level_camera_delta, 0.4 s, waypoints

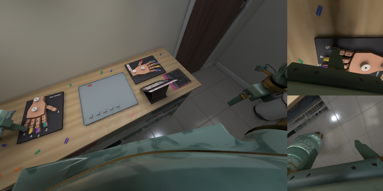R 476 416 206, 0 100 0, 98 0 21, 110. L -624 506 94, 0 100 0, -13 0 99, 0. Base. Camera 548, 0 87 49, 100 0 0

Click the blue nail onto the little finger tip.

R500500500 L500510500 B500500500
